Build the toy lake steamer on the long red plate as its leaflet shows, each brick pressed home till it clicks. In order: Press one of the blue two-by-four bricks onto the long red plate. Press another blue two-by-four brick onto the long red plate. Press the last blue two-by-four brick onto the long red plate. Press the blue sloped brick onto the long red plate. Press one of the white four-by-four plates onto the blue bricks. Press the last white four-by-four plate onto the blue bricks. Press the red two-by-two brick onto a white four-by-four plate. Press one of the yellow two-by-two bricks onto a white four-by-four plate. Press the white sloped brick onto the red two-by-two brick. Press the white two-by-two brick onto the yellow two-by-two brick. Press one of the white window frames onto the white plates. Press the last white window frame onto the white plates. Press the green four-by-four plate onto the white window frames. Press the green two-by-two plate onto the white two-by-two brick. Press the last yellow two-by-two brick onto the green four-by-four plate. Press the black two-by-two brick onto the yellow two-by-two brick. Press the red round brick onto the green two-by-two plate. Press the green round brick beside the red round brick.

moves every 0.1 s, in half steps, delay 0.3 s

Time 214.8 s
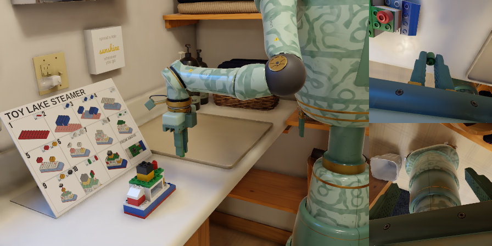C520 R618631563499600500599501512110e673573517 L488605479501600501548499588014e549544440

L474508474
L488512488
hold
hold
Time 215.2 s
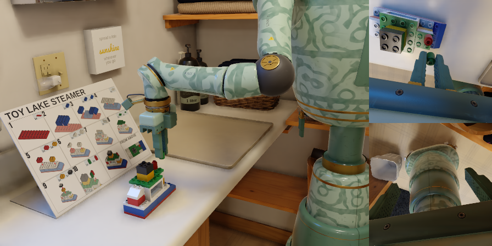C520 R617631563499600500599501512110e673573517 L478603470501600501548499588014e545544441

hold
hold
L500512500
L500524500
L500524500
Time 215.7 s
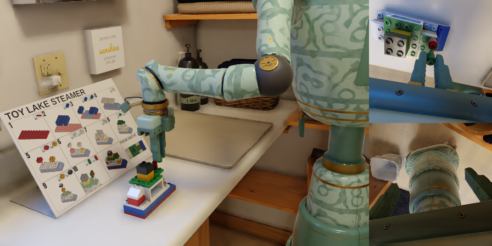C520 R618631563499600500599501512110e673572517 L477604469500600500548500588014e544545442

L498516502
L498510502
L500506500
L500504500
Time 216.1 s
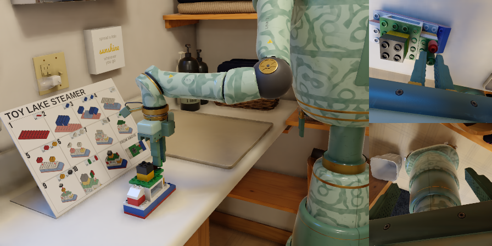C520 R618631563499600500599501512110e673572517 L477609469500600500548500588014e544547444

L500504500
L500506500
L500508500
L500510500
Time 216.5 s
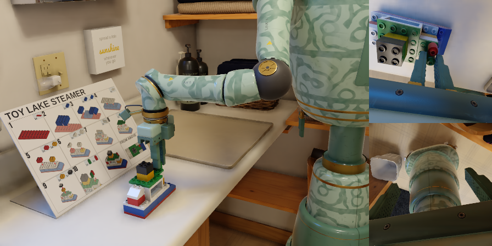C520 R618631563499600500599501512110e673572517 L477610469500600500548500588014e544547444

L500508500
hold
L500508500500500500500
L500506500
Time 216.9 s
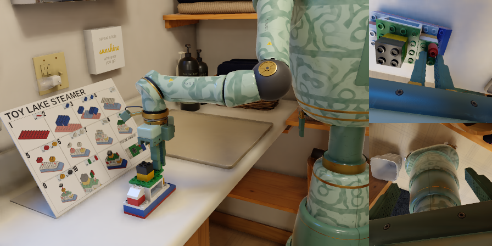C520 R618631563499600500599501512110e673572517 L477610469500600500548500588014e544547444

L500504500
hold
hold
L500504500500500500510
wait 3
L502486500
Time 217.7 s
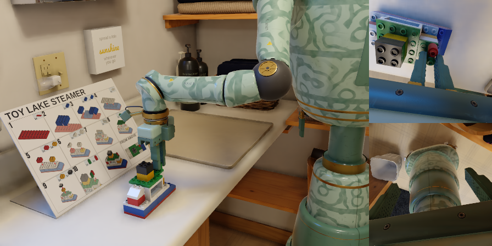C520 R618631563499600500599501512110e673572517 L477610469500600500548500588016e544547444

L500468500e499490490
L506446501e501480480
L521428507e506470473
L538428514e521480481
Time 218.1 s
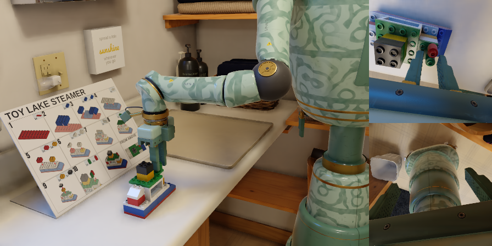C520 R618631563499600500599501512110e673572517 L477610469500600500548500588024e544547444

L553442522e534492491
L555458522e538504500
L546470517e530504500
L529482510e516498498
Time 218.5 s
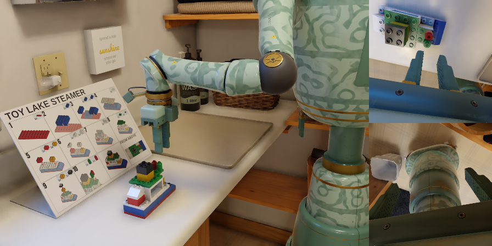C520 R617631563499600500599501512110e673573517 L481596471499600500548500588024e547543440

L512492504
hold
hold
hold
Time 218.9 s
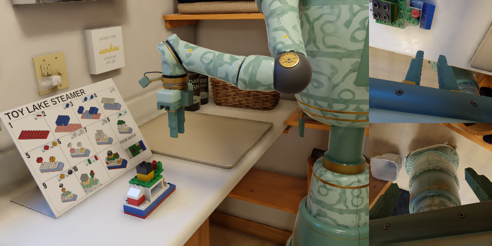C520 R618631563499600500599501512110e673572517 L491589475499600500548500588024e554543439

hold
hold
hold
hold
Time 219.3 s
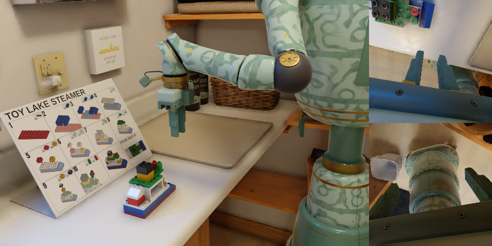C520 R618631563499600500599501512110e673572517 L491589475500600500548500588024e553543439

hold
hold
hold
hold
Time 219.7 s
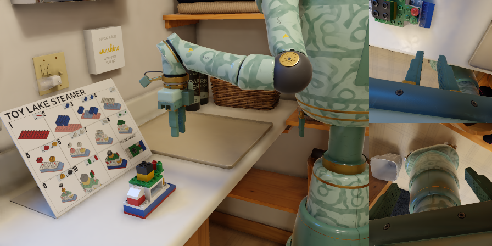C520 R618631563499600500599501512110e673572517 L491589475500600500548500588024e553543439

done
